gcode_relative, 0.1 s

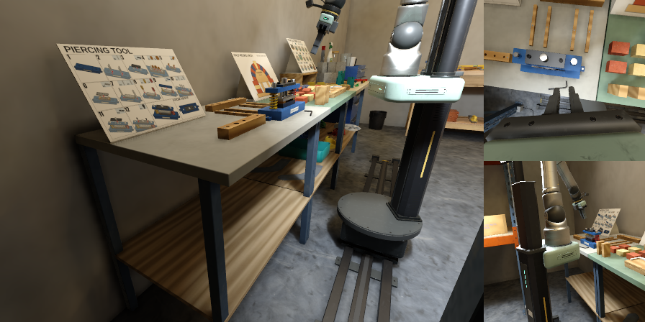R 429 172 1063, 34 -5 -94, -16 -99 -1, 17. Base. Camera 523 1250 1020, 18 -91 -38, -98 -18 -3

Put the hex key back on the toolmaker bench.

M2
